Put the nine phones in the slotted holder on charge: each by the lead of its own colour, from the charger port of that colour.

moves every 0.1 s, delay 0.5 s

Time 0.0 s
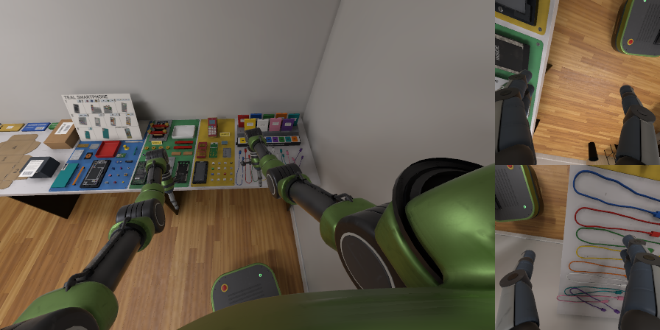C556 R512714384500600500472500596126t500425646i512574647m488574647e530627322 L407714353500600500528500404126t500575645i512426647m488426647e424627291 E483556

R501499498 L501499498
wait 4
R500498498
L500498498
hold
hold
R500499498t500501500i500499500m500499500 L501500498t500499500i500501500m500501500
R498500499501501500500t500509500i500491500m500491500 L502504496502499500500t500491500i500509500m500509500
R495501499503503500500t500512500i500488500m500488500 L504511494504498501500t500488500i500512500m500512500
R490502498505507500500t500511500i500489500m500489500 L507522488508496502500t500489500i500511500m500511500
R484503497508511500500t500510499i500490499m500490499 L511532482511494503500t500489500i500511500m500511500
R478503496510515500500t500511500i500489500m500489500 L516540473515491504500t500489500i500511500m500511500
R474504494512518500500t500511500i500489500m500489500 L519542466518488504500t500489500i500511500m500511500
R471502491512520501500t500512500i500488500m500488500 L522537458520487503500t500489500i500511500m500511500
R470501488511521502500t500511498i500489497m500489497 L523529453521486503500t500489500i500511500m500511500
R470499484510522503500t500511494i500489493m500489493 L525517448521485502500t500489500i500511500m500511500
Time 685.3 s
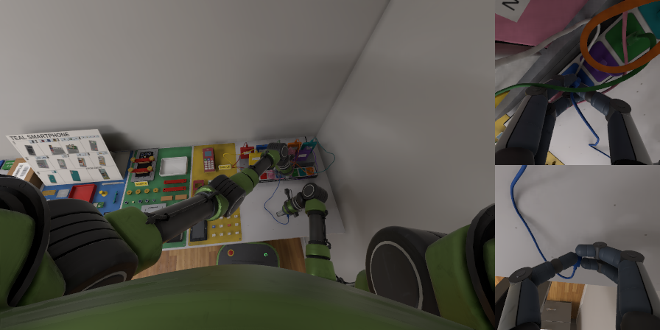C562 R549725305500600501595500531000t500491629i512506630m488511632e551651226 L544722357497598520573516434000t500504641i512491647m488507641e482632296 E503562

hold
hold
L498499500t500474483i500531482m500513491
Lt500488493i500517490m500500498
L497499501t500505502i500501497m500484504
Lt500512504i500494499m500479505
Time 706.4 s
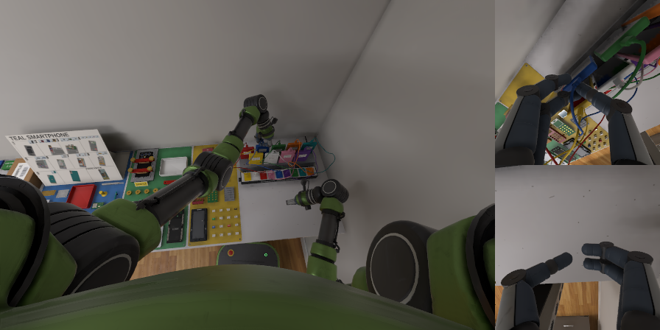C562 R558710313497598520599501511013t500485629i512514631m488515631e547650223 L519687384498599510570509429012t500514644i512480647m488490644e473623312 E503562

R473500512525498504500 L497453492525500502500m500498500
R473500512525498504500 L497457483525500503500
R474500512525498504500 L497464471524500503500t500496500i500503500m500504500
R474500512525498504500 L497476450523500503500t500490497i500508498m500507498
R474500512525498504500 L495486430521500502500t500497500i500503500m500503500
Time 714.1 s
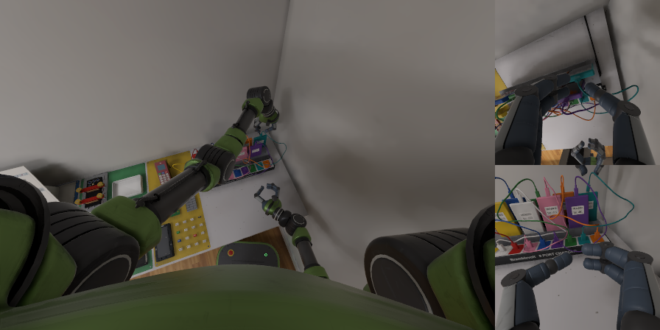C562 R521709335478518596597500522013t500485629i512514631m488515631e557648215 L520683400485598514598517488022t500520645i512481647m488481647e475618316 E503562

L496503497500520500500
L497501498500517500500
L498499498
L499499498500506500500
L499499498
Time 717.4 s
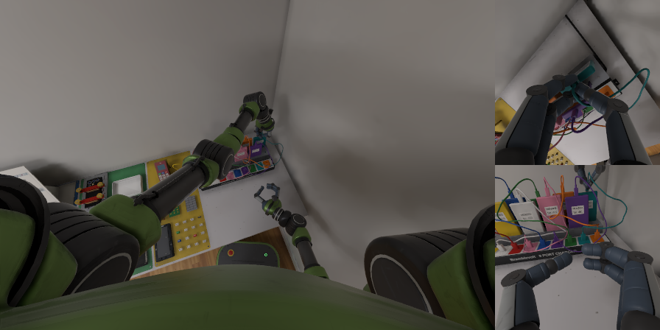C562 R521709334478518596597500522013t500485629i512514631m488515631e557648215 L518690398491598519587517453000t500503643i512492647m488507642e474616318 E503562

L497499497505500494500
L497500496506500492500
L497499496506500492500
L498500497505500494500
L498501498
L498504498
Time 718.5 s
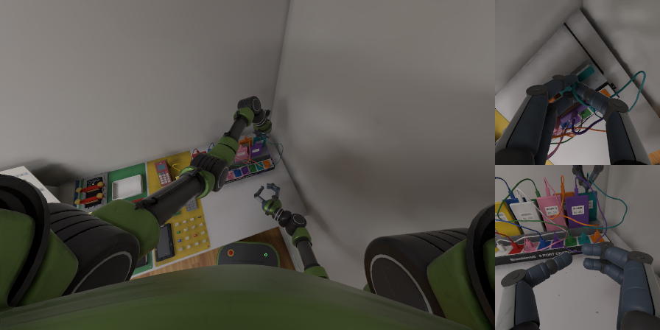C562 R521709334478518596597500522013t500485629i512514631m488515631e557648215 L518691398501596526588512455000t500503643i512492647m488507642e470625312 E503562

hold
hold
Lt500472480m500516488
hold
hold
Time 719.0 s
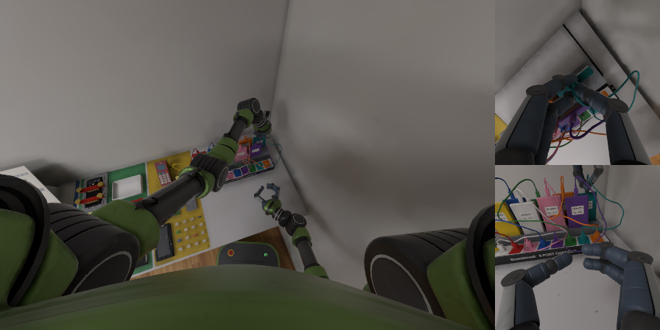C562 R521709335478518596597500522013t500485629i512514631m488515631e557648216 L518692399501596528588512455000t500501641i512491648m488508641e469625313 E503562

L495507497
L496503498
L497499498
L498497498i500534480m500515490
L498497498t500481488i500525486m500506495
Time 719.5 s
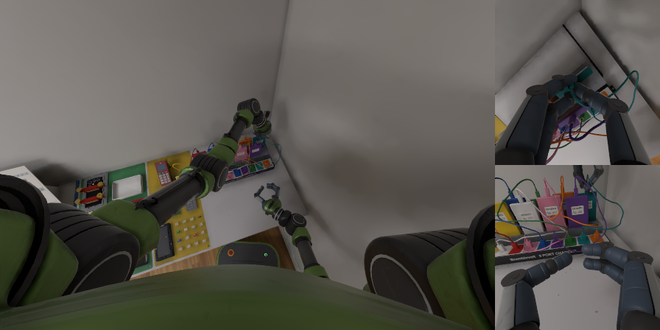C562 R521709335478518596597500522013t500485629i512514631m488515631e557648216 L518692399501596528588512455000t500501640i512491648m488509640e469625313 E503562

Lt500501500i500507495m500488503
Lt500516504i500494498m500476505
Lt500519505i500493498m500476505
Lt500517505i500493499m500479506
Lt500513504
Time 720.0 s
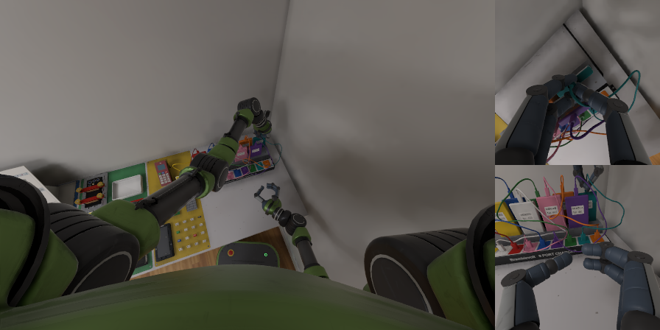C562 R521709335478518596597500522013t500485629i512514631m488515631e557648215 L518692398501596527588512455000t500501641i512490648m488509641e469625312 E503562

Lt500503501i500498500
hold
L499497500498501503500i500501500
L499495500495501506500
L499493500493500509500
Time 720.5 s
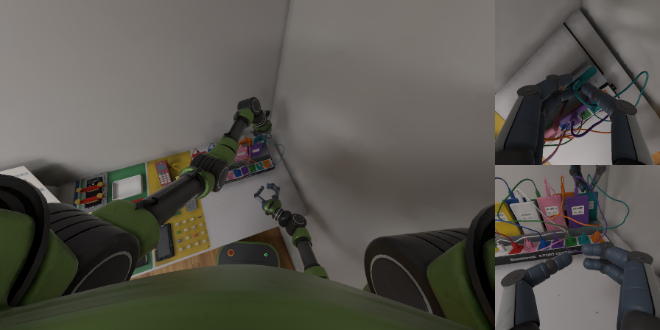C562 R521709335478518596597500522013t500485629i512514631m488515631e557648215 L518691398501596526588512455017t500518645i512483646m488485646e470625312 E503562

L499493500493500509500
L499494500495500507500
hold
hold
hold
L498499498
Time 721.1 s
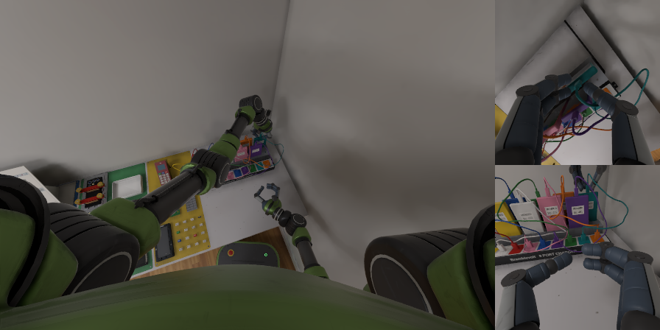C562 R521709335478518596597500522013t500485629i512514631m488515631e557648215 L518691398495597522587515454018t500518646i512483646m488484647e473619316 E503562

hold
hold
L499501498501500498500
L498502497501500496500t500495500i500504500m500504500
L498502496501500495500m500505500
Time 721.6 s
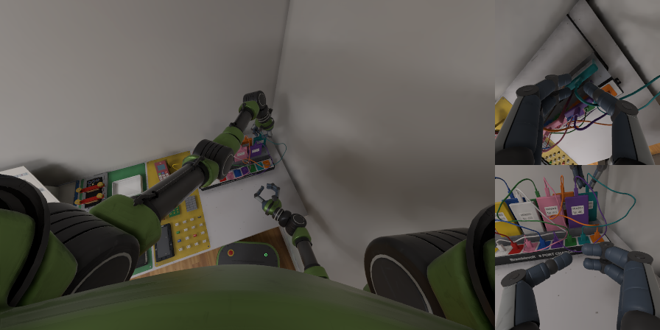C562 R521709334478518596597500522013t500485629i512514631m488515631e557648215 L517689399490598518586518453018t500518646i512483646m488484647e474616318 E503562

Lt500495500i500504500m500505500
Lt500494500i500505500m500505500
Lt500495500m500505500
Lt500494500i500505500m500505500
Lt500494500i500505500m500505500
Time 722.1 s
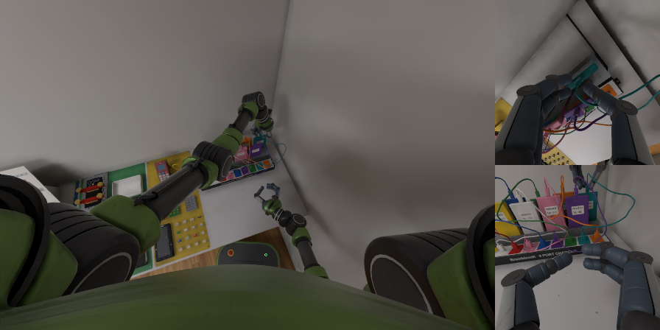C562 R521709334478518596597500522013t500485629i512514631m488515631e557648215 L517690398493598519587515453012t500515646i512485646m488486647e472618317 E503562

Lt500494500i500501500m500505500
Lt500500499m500506500
Lt500501499i500500499m500506500
Lt500490496i500509497m500506497
Lt500475487i500520491m500515491
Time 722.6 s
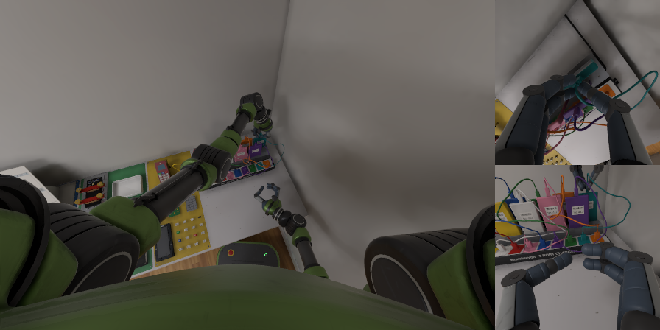C562 R521709334478518596597500522013t500485629i512514631m488515631e557648215 L517690398495598519587514453000t500508646i512490647m488493647e472619316 E503562

Lt500464475i500529484m500524483
Lt500464472i500532482m500526482
Li500532481
Lt500467474
Lt500468475m500519487
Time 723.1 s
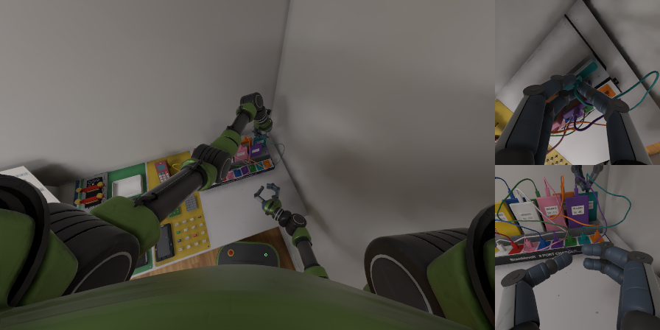C562 R521709334478518596597500522013t500485629i512514631m488515631e557648215 L517690398495598519587514453000t500505645i512490647m488499646e472619316 E503562

L500499499
L500501498
L499504498
L498507498
L497510498
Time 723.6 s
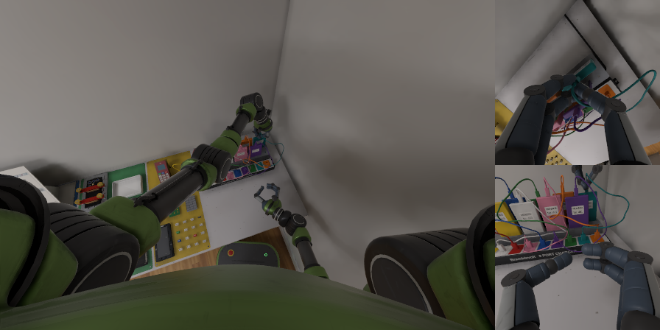C562 R521709334478518596597500522013t500485629i512514631m488515631e557648215 L517690398495598519587514453000t500502643i512489647m488504642e472619316 E503562

L497512498
L496512498
L496512498
hold
hold
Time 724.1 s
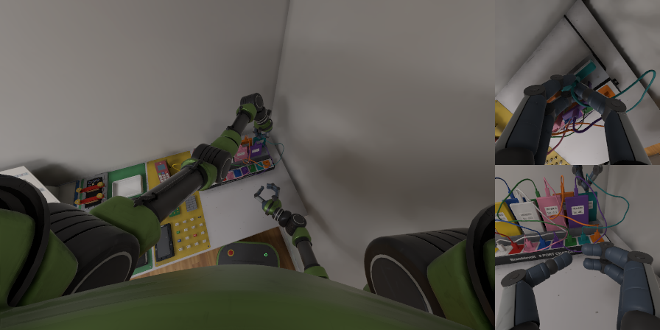C562 R521709335478518596597500522013t500485629i512514631m488515631e557648215 L517691398495598520587514453000t500501643i512489647m488504643e472618317 E503562

hold
L496506497
L496501497
L497498498
L498495498
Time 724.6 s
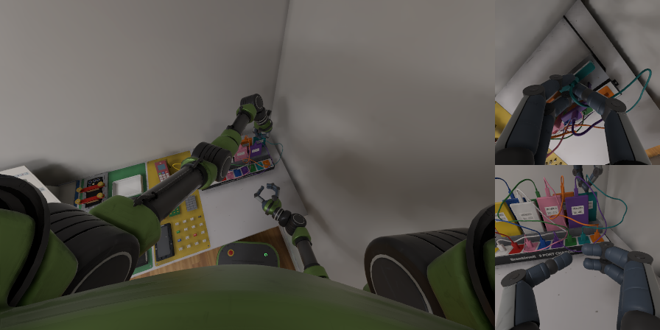C562 R521709335478518596597500522013t500485629i512514631m488515631e557649216 L517692399495598520587514453000t500499642i512488647m488505642e472618318 E503562

L498494498
L499494498
hold
hold
hold
L499498499
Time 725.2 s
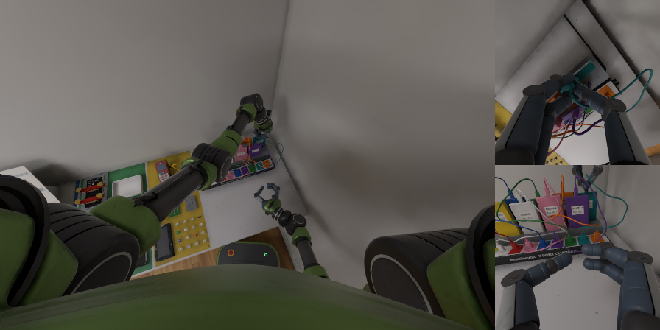C562 R521709335478518596597500522013t500485629i512514631m488515631e557648215 L517691398495598519587514453000t500500642i512488647m488506642e472619316 E503562

hold
hold
hold
L499501498
L499502498t500471478i500533481
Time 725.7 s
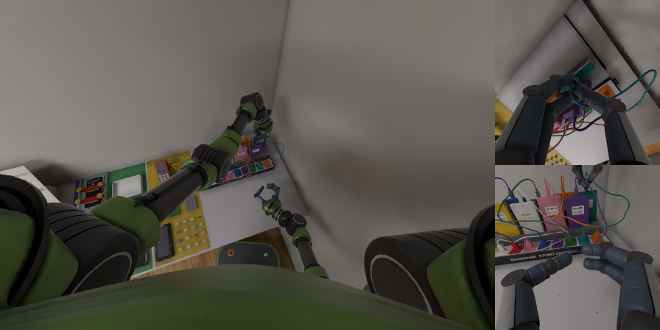C562 R521709334478518596597500522013t500485629i512514631m488515631e557648215 L517690398495598519587514453000t500500642i512488647m488506642e472619316 E503562

L498502499t500480487i500526487m500509494
L497500501t500500498i500510495m500492501
L496498501t500514503i500498499m500481505
Lt500517503i500497499m500481504
L498496499t500515504i500496499
L498494498t500510503i500498500m500487504
L499491498t500510501i500494500m500490501
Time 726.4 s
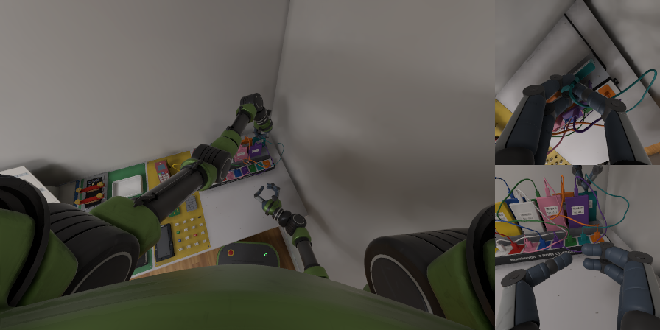C562 R521709334478518596597500522013t500485629i512514631m488515631e557648215 L517691398495598519587514453000t500500642i512488647m488505642e472619317 E503562

L499486498501500501500t500506500
L500477498504500502500t500504500
L500467497508500503500t500503500i500496500m500496500
L500458496514500505500t500505500i500494500m500494500
L499452495519500506500
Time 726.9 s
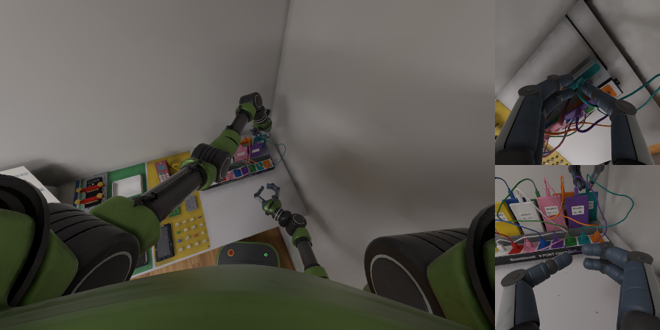C562 R521709334478518596597500522013t500485629i512514631m488515631e557648215 L516690398495598519587514453014t500516645i512485646m488486646e472619316 E503562

L499449494522500508500t500503500
L499450492524499508500
L501454484524500508500
L502462473523500508500t500496500i500504500m500503500
L507475453521500508500t500495499i500503500
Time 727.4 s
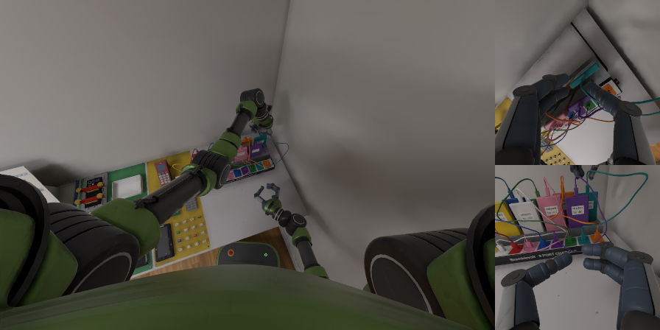C562 R521709334478518596597500522013t500485629i512514631m488515631e557648215 L516680398491596528586521454030t500524646i512478646m488478646e471626309 E503562

L511488434520500507500t500483494i500513497m500513497
L514498418519500507500t500496499i500503500m500503500
L515503410518500506500t500485494i500512496m500512496
L515505408518500506500t500507503i500496501m500496501
L514506411517499505500t500507503m500496502
